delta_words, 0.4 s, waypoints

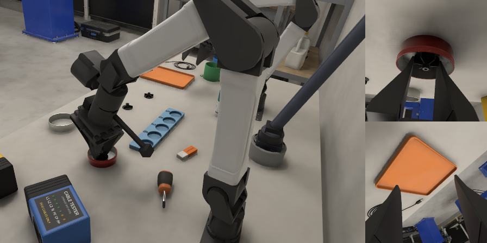R 82 343 1036, -49 86 15, -76 -34 -56, 75. L -138 445 552, -34 91 24, -59 0 -81, 33. Camera 463, 7 51 86, 99 -14 0

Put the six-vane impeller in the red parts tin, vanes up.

L left 1 down 3 away 1 tipaway 0 close 10
